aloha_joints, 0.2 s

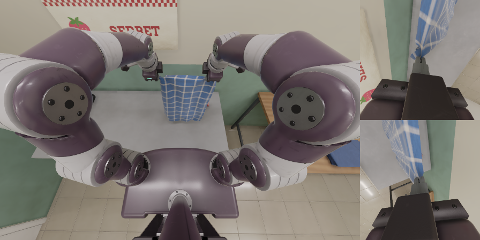R joints -11 -6 11 110 -8 40 -73, 444 -135 1324, 43 -1 -90, 90 -2 43, 3. L joints -14 -3 8 110 -8 40 -73, 450 114 1323, 43 -1 -90, -90 2 -43, 2. Torso joints 873. Base. Head 0 62. Camera 6 0 1730, 47 0 -88, 0 -100 0
[-0.241, -0.049, 0.144, 1.916, -0.143, 0.697, -1.267, 0.02, -0.193, -0.101, 0.187, 1.923, -0.145, 0.698, -1.269, 0.03, 0.873, 0.000, 0.000, 0.000, 0.001, 1.083]

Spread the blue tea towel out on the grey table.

[-0.235, -0.052, 0.144, 1.920, -0.139, 0.695, -1.275, 0.00, -0.200, -0.101, 0.187, 1.923, -0.153, 0.699, -1.257, 0.01, 0.873, -0.001, 0.005, 0.000, 0.001, 1.083]
